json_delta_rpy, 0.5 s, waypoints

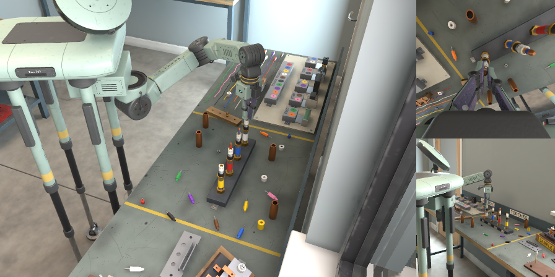R 660 -111 1023, 0 0 -100, -80 -60 0, 6. Base. Camera 444 -1230 1854, 5 76 -64, 100 -6 0

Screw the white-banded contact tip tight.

{"arm": {"position": {"x": 0.0, "y": 0.0, "z": -2.0}, "rotation": {"roll": 0.0, "pitch": 0.0, "yaw": 0.1}, "grip": 0.15}, "base": {"forward": 0.1, "left": 0.3, "turn_left": 0.0}}
